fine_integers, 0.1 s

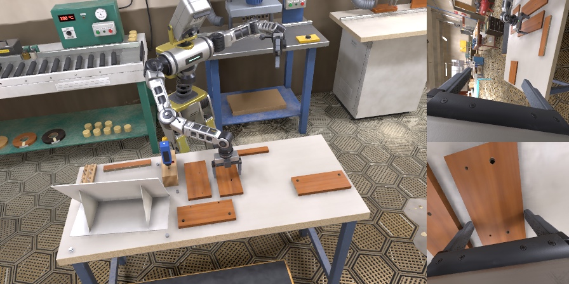R 559 -226 26, 0 0 -100, 58 81 0, 110. L 451 268 419, 58 -73 -37, -20 30 -93, 110. Base. Camera 1469 -1066 1194, -60 51 -62, 68 73 -7
55937,-22622,2641,9598,29885,-54,11000,45056,26848,41944,-7338,21978,-14839,11000,0,0,0

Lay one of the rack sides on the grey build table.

55936,-22623,3141,9586,29884,-49,11000,45029,26867,41950,-7339,21978,-14840,11000,-31,-1,-3
